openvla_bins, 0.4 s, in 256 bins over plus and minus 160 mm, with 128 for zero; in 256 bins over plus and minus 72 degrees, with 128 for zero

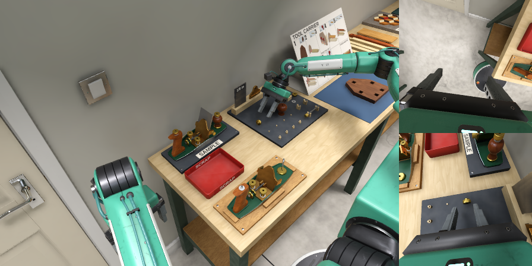R 285 -90 1268, -40 87 28, -64 -49 59, 38. L -134 238 691, 9 72 69, 72 -52 46, 110. Base. Camera 894, -9 -72 -69

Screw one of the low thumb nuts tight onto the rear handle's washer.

128 130 129 128 128 128 89 128 128 128 128 128 128 255 128 128 128
